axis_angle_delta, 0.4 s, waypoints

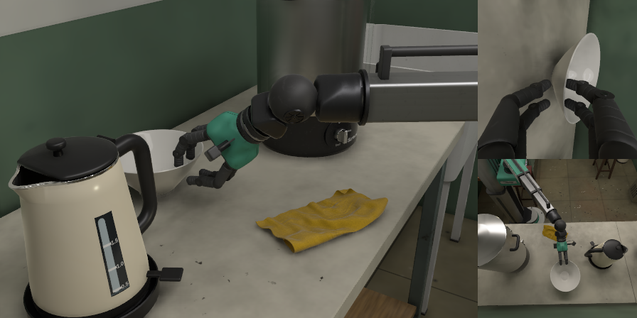R 490 -869 68, 7 -77 -63, 5 -63 77, 20, tips 18 -17 147, 18 19 147, -18 18 147, -18 -20 146. Camera 1111 -346 479, -74 -51 -44, -55 83 -3

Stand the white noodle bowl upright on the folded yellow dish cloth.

position: 0.0 -0.2 -0.1; rotation: 0.98 0.17 -0.05 0.4; gripper: 0.5; thumb: 0.0 0.8 0.0; index: 0.0 -0.8 0.0; middle: 0.0 -0.8 0.0; ring: 0.0 0.6 0.0
